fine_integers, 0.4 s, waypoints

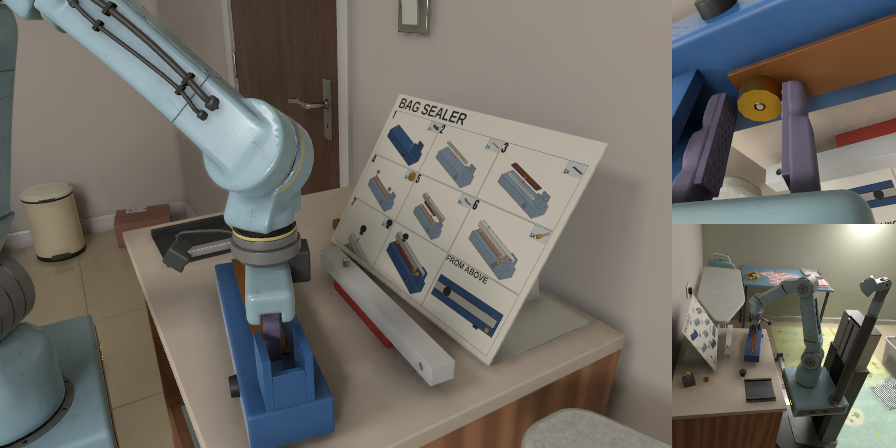R 363 -247 77, -1 1 -100, 33 94 0, 31. Base. Camera 211 -688 398, 43 81 -40, 88 -48 -2
36310,-24721,7675,-5321,-30853,-66,3142,0,0,0

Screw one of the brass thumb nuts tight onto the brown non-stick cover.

35141,-24769,7697,7460,-30464,-58,3141,0,1,0
